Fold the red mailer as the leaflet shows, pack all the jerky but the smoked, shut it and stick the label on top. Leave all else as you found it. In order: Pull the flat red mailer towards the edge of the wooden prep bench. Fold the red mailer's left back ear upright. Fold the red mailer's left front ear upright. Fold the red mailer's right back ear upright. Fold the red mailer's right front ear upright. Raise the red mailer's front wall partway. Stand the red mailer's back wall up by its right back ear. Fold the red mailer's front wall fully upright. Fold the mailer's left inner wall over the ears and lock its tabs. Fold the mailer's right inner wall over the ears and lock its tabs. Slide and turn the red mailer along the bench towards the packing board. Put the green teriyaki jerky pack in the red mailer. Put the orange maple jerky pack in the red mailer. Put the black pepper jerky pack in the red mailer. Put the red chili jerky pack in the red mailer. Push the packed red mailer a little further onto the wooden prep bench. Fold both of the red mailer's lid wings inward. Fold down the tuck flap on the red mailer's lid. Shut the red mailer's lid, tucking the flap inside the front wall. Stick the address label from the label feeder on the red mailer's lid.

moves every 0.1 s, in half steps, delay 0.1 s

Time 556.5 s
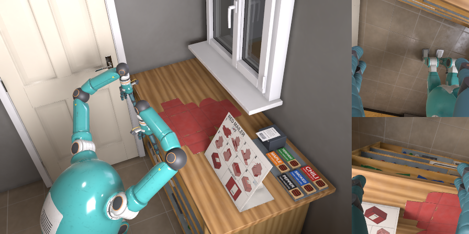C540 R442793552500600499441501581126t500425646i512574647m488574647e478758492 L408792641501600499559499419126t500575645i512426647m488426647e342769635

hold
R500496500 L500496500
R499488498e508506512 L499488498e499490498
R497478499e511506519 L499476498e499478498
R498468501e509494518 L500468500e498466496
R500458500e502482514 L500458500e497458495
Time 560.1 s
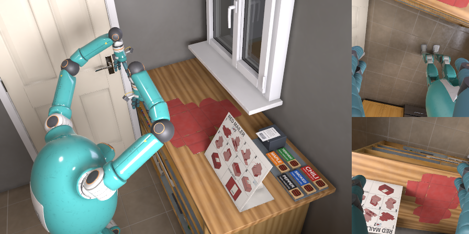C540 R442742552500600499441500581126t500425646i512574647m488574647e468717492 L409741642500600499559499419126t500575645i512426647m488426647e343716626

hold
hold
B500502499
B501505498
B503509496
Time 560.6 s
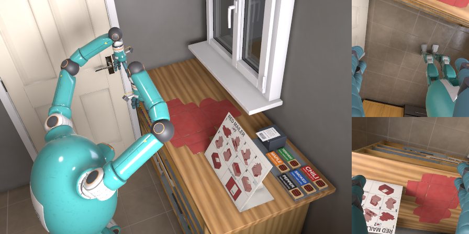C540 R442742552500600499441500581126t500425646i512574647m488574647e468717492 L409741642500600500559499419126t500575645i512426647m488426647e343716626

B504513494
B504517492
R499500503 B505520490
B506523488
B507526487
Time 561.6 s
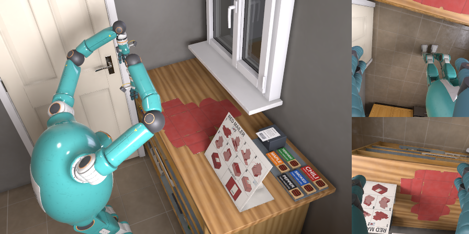C540 R437742570500600499448500586126t500425646i512574647m488574647e459717506 L412741662500600499552499414126t500575645i512426647m488426647e345716650

B510537482
L501500502 B510538482
B511538481
B511537481
B510537482
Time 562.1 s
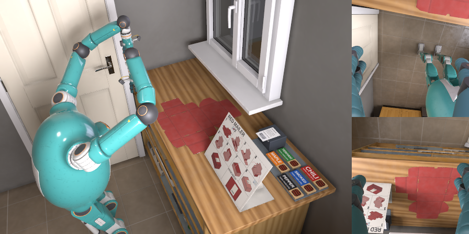C540 R434741585500600499455500589126t500425646i512574647m488574647e451717520 L415740679500600499545499411126t500575645i512426647m488426647e348716671

B509536483
B509534483
B509532484
B508530485
B508528487
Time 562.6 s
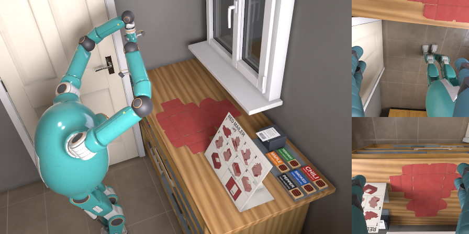C540 R433741599500600499460500592126t500425646i512574647m488574647e445717533 L420740694500600499539499408126t500575645i512426647m488426647e352716691

B507525488
B506522489
B505518491
B504514493
B502511495
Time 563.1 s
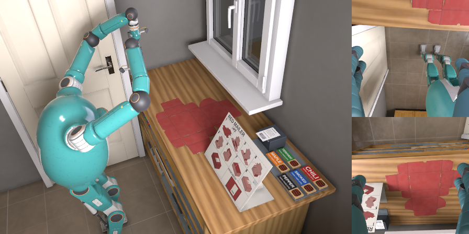C540 R432742608500600499464500593126t500425646i512574647m488574647e442717542 L424741703500600499536499407126t500575645i512426647m488426647e356716704

B501508496
hold
hold
hold
hold
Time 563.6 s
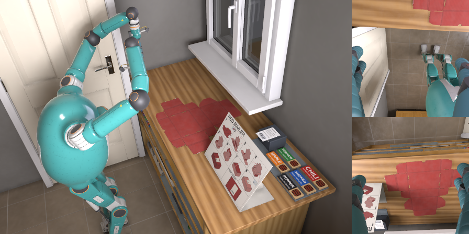C540 R432741609500600499465500594126t500425646i512574647m488574647e441717544 L424740705500600499535499406126t500575645i512426647m488426647e357716707

hold
hold
hold
hold
hold
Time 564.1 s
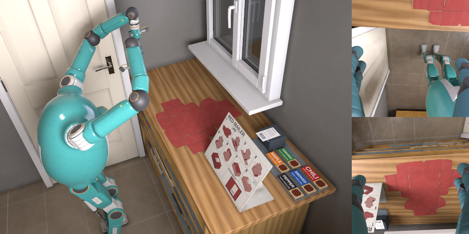C540 R432742609500600499465500594126t500425646i512574647m488574647e441717544 L424740705500600499535499406126t500575645i512426647m488426647e357716707

hold
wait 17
L504502498
L507506492495500498500
L515514486491502495500
L522518481488502493500
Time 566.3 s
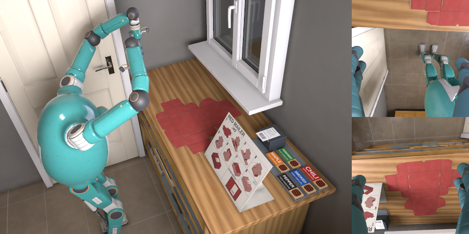C540 R432741609500600499465500594126t500425646i512574647m488574647e441717544 L425741703501600497535496406126t500575645i512426647m488426647e357716707

L528522471482502491500e499506503
L534526464477502489500e497506504
L537526458473500486500e501510506
L543528451468498484500e502514508
L548524446463496482500e500518509
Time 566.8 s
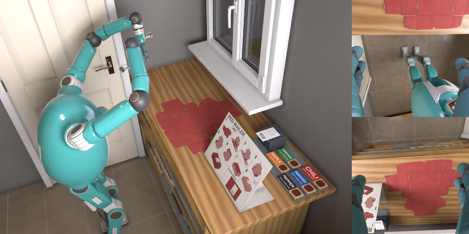C540 R432742609499600499465500594126t500425646i512574647m488574647e441717544 L435748693512597477532475409126t500575645i512426647m488426647e358719708

L549522444459492484500e502518508
L551520440455488484500e502522510
L557514442450482484500e501522511
L562506448448476485500e502522510
L564502458445472486500e501526511
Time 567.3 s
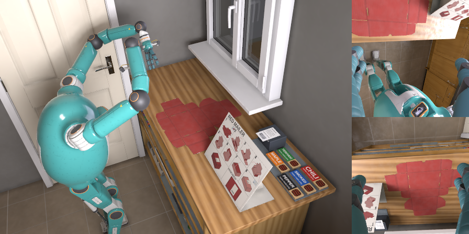C540 R432742609500600499465500594126t500425646i512574647m488574647e441717544 L450752677530576443535436432126t500575645i512426647m488426647e359724711

L568496470441466488500e496526511
L571494486440458491500e496524511
L574494502442452494500e498526510
L577498521442448499500e501530511
L576500539441444502500e500528509
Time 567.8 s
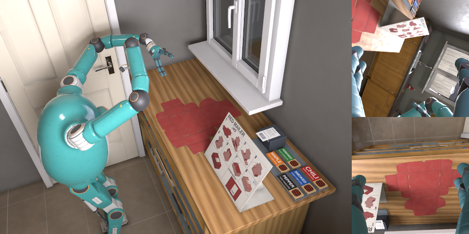C540 R432741609500600500465500594126t500425646i512574647m488574647e441717544 L470750673561537430543410491126t500575645i512426647m488426647e359730713

L574512553443442505500e503528507
L568514563446440508500e504524505
L561532573449438513500e509526505
L553540574450440517500e510524502
L544552574454442520500e513526500
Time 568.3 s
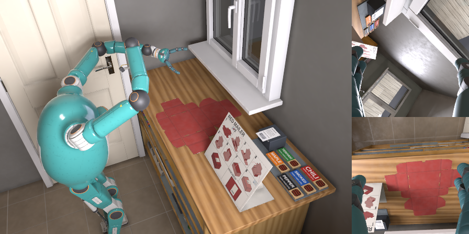C540 R432742609500600499465500594126t500425646i512574647m488574647e441717544 L489755690591514461536427558126t500575645i512426647m488426647e361738715

L532556571457442521500
L519572564458444524500e514524498
L508580554462450527500e514524498
L497584546463454529500e514522498
L489588536465456530500e514520498
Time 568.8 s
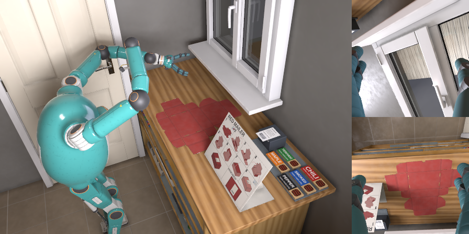C540 R432741609500600500465500594126t500425646i512574647m488574647e441717544 L495775708596528502509464593126t500575645i512426647m488426647e365744714

L480584527470460530500e514518496
L474582519474466530500e512516497
L469574510478470528500e512514497
L467574505480474527500e510516498
L470556501483478524500e507512497
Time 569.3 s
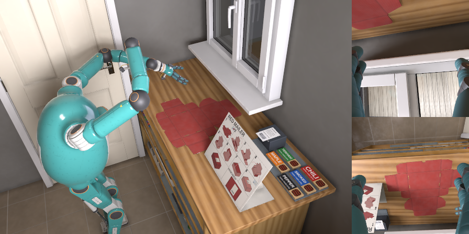C540 R432742609500600499465500594126t500425646i512574647m488574647e441717544 L488799714580556521483488598126t500575645i512426647m488426647e368749714

L471548499486482522500e507510497
L474542497489486519500
L482530495493490512500
L489518496495494509500
L495508498
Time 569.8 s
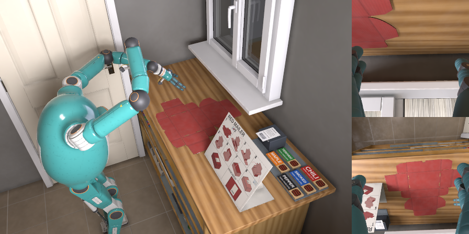C540 R432742609500600499465500594126t500425646i512574647m488574647e441717544 L481810714566571524471495595126t500575645i512426647m488426647e370752713

hold
hold
R516514501501500497500t500507500i500493500m500493500e501498488 L500502500t500492500i500508500m500508500
R537532503503498492500t500512500i500488500m500488500e500494478 L501506502t500488500i500512500m500512500
R562552504507498486500t500511500i500489500m500489500e499490465 L503510501t500489500i500511500m500511500
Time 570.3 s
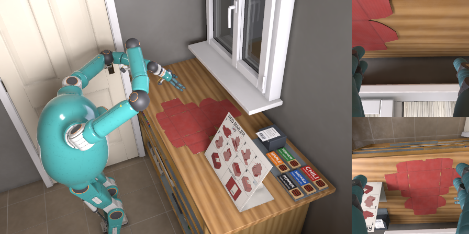C540 R434744610501600500465501594123t500429646i512569647m488569647e441716543 L480811714565572524470495595123t500571646i512431647m488431647e370752713

R582564505507498483500t500509499i500490499m500490499e501494460 L505510502t500491500i500511500m500511500
R591574505507496481500t500507500i500489500m500489500e512518470 L505518502t500493500i500511500m500511500
R591578505508496480500t500506500i500489500m500489500e522538476 L505522502t500494500i500511500m500511500
R591576505509496478500t500506500i500488500m500488500e521542479 L506516504t500494500i500511500m500511500
R591576505508496479500t500507500i500489497m500489497e521548483 L505522502t500494499i500511497m500511497
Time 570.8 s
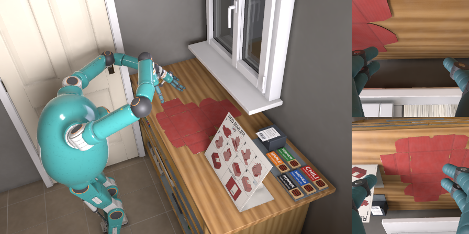C540 R457763611517598507462500592092t500443646i512552647m488552647e443719535 L482815714565572524470495595092t500557646i512448647m488448647e371754712

R589576506508496479500t500507500i500494499m500494499e523554487 L507522501t500493499
R591578505508496480500t500508500i500495497m500495497e521554488 L506526504t500492499i500505496m500505496
R592578507508496480500t500508497 L506526504t500491498i500502498m500502498
R592572507509498478500t500503498i500497499m500497499 L508518503t500500501i500503499m500503499
R591578505508498479500t500509500i500491498m500491498 L508524503t500491501i500510499m500510499
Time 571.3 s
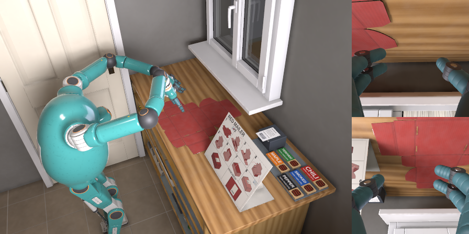C540 R483784613535592515459501591069t500454645i512541644m488541644e449733532 L483821715565572524470495595070t500546644i512459643m488459643e373758711

R591578505508496480500t500503498i500500499m500500499 L508524503t500496497i500500499m500500499
R590578508508496480500t500509499i500496499m500496499 L508522503t500490499i500503500m500503500
R591578505508496479500t500499497i500504500m500504500e508550507 L506522504t500500496i500495500m500495500
R589576506508496479500e505550511 L506522504t500502498
R587576505508496480500e503556516 L505522502
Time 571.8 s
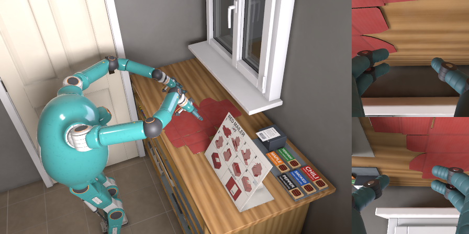C540 R508805615551583522456503590061t500460642i512538643m488538643e452748532 L485828716565572524470495595061t500539643i512462642m488462642e376762709

R580578502509498482500i500502500m500502500e501558517 L507520501
R571580495507498483500 L505520502
R555580489505498487500 L504518503
R540574486505500491500 L505512502
R528564484504500494500 L504508503
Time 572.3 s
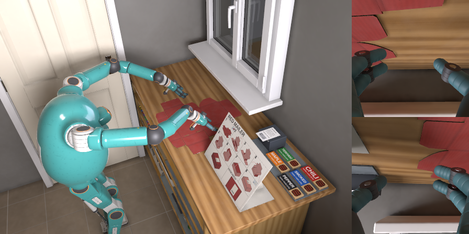C540 R527827614561574528454505589066t500458641i512541643m488541643e452763537 L487833716565572524470495595065t500542641i512460642m488460642e378765708

R521550488502500495500 L503508501
R513526494
R504508498
hold
hold
R500516496 L498518501
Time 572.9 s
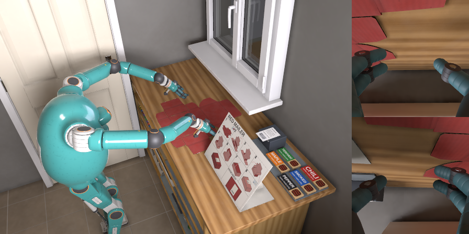C540 R531835611563572529454505589066t500458641i512541643m488541643e451771538 L487834717565572524470495595065t500542641i512460642m488460642e378766707

R500532491 L498534501
R500542487 L498544501
R500540487 L501540502
R501532493 L501532502
R501520497 L500520500
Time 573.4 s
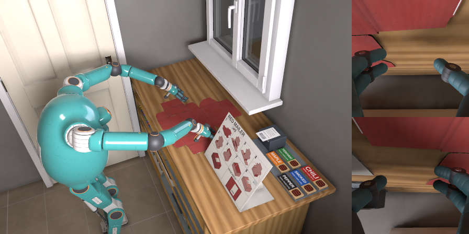C540 R531843609563572529454505589066t500458641i512541643m488541643e450775537 L487843717565572524470495595065t500542641i512459642m488460642e379771705

R500506500 L500508500
L500504500
hold
hold
R486508498498500501500 L489504501499500503500
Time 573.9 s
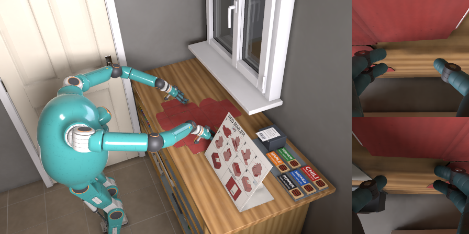C540 R531845609563572529454504589065t500458641i512540642m488541643e450777538 L487845717565572524470495595065t500542641i512459642m488459642e380773705

R472508498497500504500i500501501 L478506500500502504500
R460508499494498505500i500502501e503488483 L466506503499504507500
R452508501493498508500i500503501e504486485 L459508506500504509500i500499501
R445510502492498511500i500504501e502486486 L455508508499506512500
R442510503490496511500i500505501 L452510507498508514500
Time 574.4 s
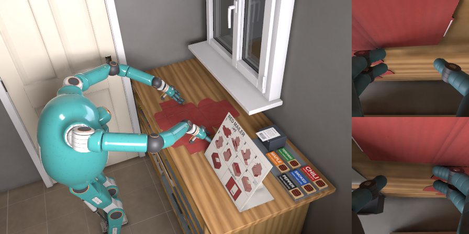C540 R522845608560575528454504589064t500458641i512538642m488541643e450774534 L480845717563575522473495596066t500542641i512459642m488459642e376771708

R440510500488496512500i500506501 L451510504499508516500
R442510494489496514500i500507501 L448510498500508518500i500501501
R446510488489494514500 L450510493500508518500
R450510484491494513500i500507501 L455510488500508518500
R457512485490494511500i500507501 L459510488501506515500
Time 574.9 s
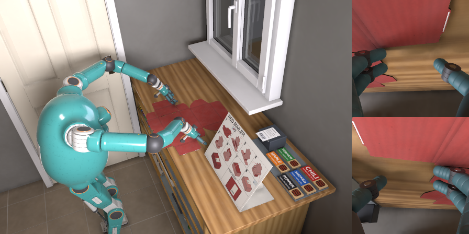C540 R508845607550583524450505586065t500458641i512540642m488541643e451771530 L468845716554583515480495598065t500542641i512460643m488459642e369765713

R465512488491496509500 L466512490502506513500
R478512491 L480512494
R490510494495498503500i500506502 Li500497501
Ri500505502 Li500496501
L494510501
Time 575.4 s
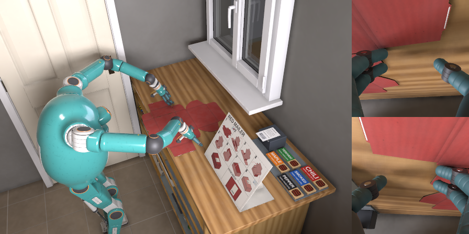C540 R502845605545586523448505585067t500458641i512543642m488541643e451769527 L463845714550586513483495598064t500542641i512461642m488459642e366763715

R497512499 Li500495501
Ri500502501
Li500495501
Li500495501 B493500500
Ri500502501 B479500500
Ri500502502 Li500494501 B468501500
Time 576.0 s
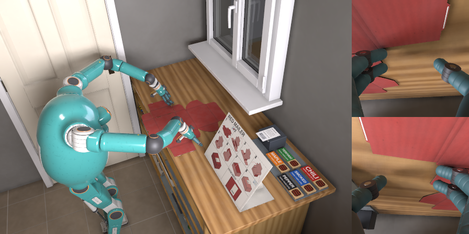C540 R502845605545586523448505585067t500458641i512543642m488541643e450769527 L462845714549586513483495598065t500542641i512460642m488459642e365763714

Ri500502502 B467501500
Ri500502502 B478500500
hold
hold
hold
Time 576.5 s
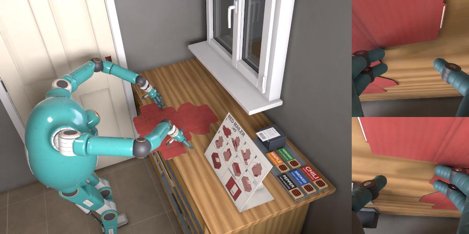C540 R488845600546586523448505585066t500458641i512542643m488541643e438769522 L448845710549586513483494598066t500542641i512457643m488459642e353763710

Ri500501501 L501512502501500502500i500498501
hold
Li500499501
hold
hold
R495482498493490503500t500505495i500491489m500492489 L504482503500500500500t500495495i500510490m500508489
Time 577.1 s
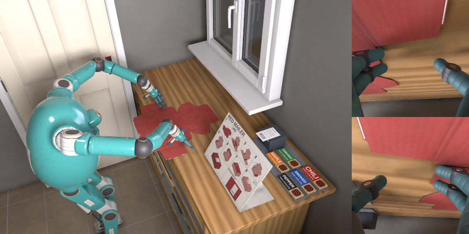C540 R490845601545586523447505585066t500458641i512542643m488541643e439769522 L449845710549586513484495599067t500542642i512457642m488459642e353763711

R486462498485476505500t500510489i500489488m500490488 L507464501497502499500t500490489i500512488m500510488
R467442509477458507500t500511494i500498500m500499501 L513458490485508496500t500490494i500503500m500501501
R441450521470442512500t500510497i500496502m500496502 L512474474471514494500t500490497i500505501m500504502
R422476546470434516500t500497501i500497496m500498496 L519492465456522492500t500503501i500503497m500502497e489548501
R409508570473432517500t500495498i500498493m500498493 L522508458447528490500t500504498i500502493m500502493
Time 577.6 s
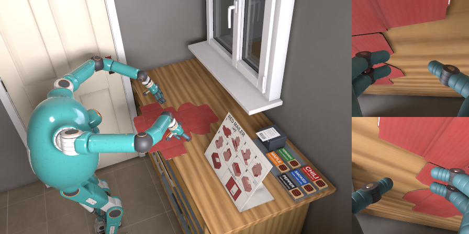C540 R482835603533592521424513564048t500470634i512535638m488534638e440760523 L452838707551586499489507599048t500531634i512465638m488466638e351761712

R403524580474430519500t500498496i500500495m500500495 L520518459447528487500t500502496i500500495m500500495
R403522580475430518500t500503498i500501500m500499500 L517516465458522487500t500497498i500500499m500501500
R405522576477434517500t500511496i500493499m500493499 L509526478474514492500t500489495i500508498m500507498
R412528571479440517500t500501500i500499499m500500499e472518604 L504532489t500499500i500502499m500500499
R441546548485458511500t500506497i500494497m500495497 L501524497497502499500t500502499i500499500m500499499
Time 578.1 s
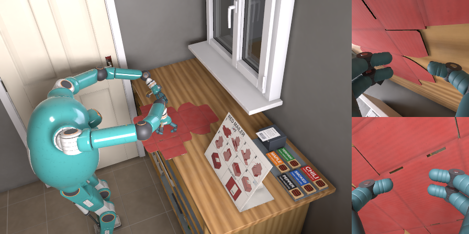C540 R456839623506599510400505502042t500470630i512530632m488529632e437762546 L456841697554571456511546588041t500529630i512471631m488471631e354780707

R473558522494480505500t500495500i500503500m500503500 L500510500
R493550503498494501500t500496500
R500530500
R500514500500500500500
hold
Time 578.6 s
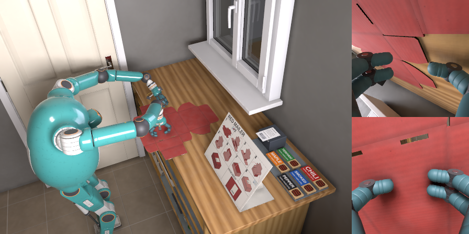C540 R447850629499600503402500482044t500469629i512530630m488530631e433769558 L456844696554570454513547587044t500531629i512470631m488470630e355782706

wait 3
Rm500501500
hold
R500506500 L501502502
Rt500500501
Ri500502501
hold
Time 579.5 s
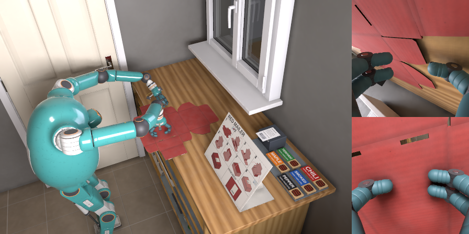C540 R447850629499600503402499481044t500469629i512530630m488530631e433769558 L456844696554571454512547587044t500531629i512470631m488470630e355782706

hold
R499510498504500489500i500502502
R497514499508500479500
R496514497510500475500t500499501
R496514497510500475500 L501502497
Ri500502503 L507504483
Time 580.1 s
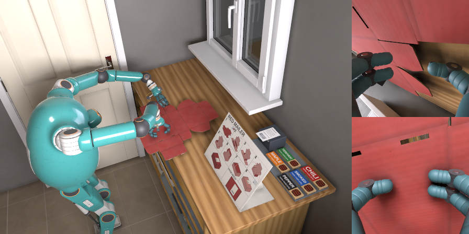C540 R447850629512599508403513481044t500468629i512530629m488530630e434767555 L456844696554571454512547587044t500531629i512470631m488470630e355782706

R500514500502500495500 L514502469
Rm500502501 L516492459503498501500
Ri500503504 L513478458504498503500
R502514499t500500501m500502502 L511462464508496512500
R502514499500500504500i500504504 L510456466512492521500e529432500
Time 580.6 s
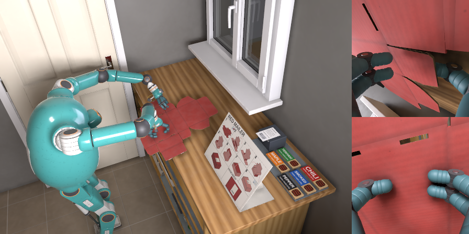C540 R447850629518598510404520482044t500468629i512530629m488530630e435766554 L459843688554572456511546588044t500531629i512470631m488470630e356780706

R504516500492502521500 L523468456513490527500
R506518499487502537500 L534488446511492532500
R504518500490500531500 L536508441511494528500
Rt500499502 L533516440513494518500
R499516498 L527528445513496509500
